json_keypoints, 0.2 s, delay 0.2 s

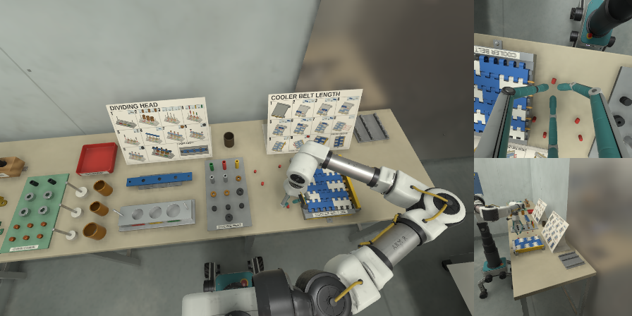R 366 -265 67, 0 -7 -100, 37 93 -6, 22, tips 0 -17 200, 15 9 199, -15 9 199. Base. Head -6 60. Camera 66 -16 998, 49 -5 -87, -10 -99 0
{"arm": {"points": [366.2, -256.9, 187.1, 358.1, -284.5, 68.7, 373.5, -245.7, 66.0], "thumb": [0.0, -17.3, 199.7], "index": [14.9, 8.9, 199.4], "middle": [-14.8, 8.6, 199.2]}, "base": [0.0, 0.0, 0.000], "head": [-0.100, 1.050]}

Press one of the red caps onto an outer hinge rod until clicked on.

{"arm": {"points": [370.5, -263.1, 172.6, 359.4, -283.6, 53.1, 381.0, -247.8, 52.2], "thumb": [0.0, -17.2, 199.9], "index": [14.8, 8.9, 199.4], "middle": [-14.7, 8.7, 199.4]}}
